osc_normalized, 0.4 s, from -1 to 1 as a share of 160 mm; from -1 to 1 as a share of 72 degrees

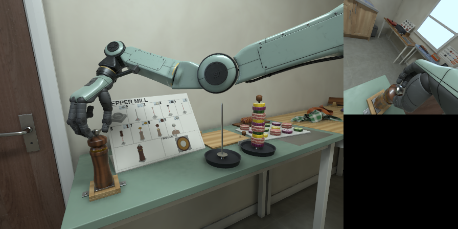R 810 136 200, 0 1 -100, 23 97 1, 35, tips 19 29 148, 31 83 150, 8 83 150, -14 49 79. Base. Camera 404 488 325, 40 -90 -19, -92 -39 -6

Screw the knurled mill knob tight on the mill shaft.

[0.000, 0.000, 0.000, 0.000, 0.000, 0.000, 0.52, 0.001, 0.016, 0.002, -0.002, -0.003, 0.000, 0.000, 0.000, 0.000, 0.001, 0.000, 0.003, 0.000, 0.000, 0.000]
